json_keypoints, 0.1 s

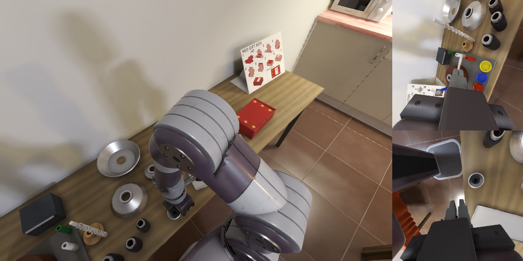R 257 -138 183, -17 0 -99, 99 -1 -17, 9. L 319 273 252, 71 -26 -65, -67 0 -74, 0. Base. Camera 110 -56 844, 42 -44 -79, -73 -68 -1
{"right": {"points": [277.9, -138.0, 300.9, 242.7, -138.0, 185.2, 271.7, -138.2, 180.1]}, "left": {"points": [233.5, 304.3, 330.4, 312.2, 272.6, 244.8, 325.8, 272.5, 259.9]}, "base": [0.0, 0.0, 0.000]}

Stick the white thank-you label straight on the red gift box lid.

{"right": {"points": [277.5, -139.1, 300.8, 242.2, -138.9, 185.2, 271.4, -139.1, 180.1]}, "left": {"points": [233.1, 303.3, 330.7, 311.8, 271.6, 245.3, 325.3, 271.5, 260.1]}, "base": [-2.5, -27.1, 0.000]}
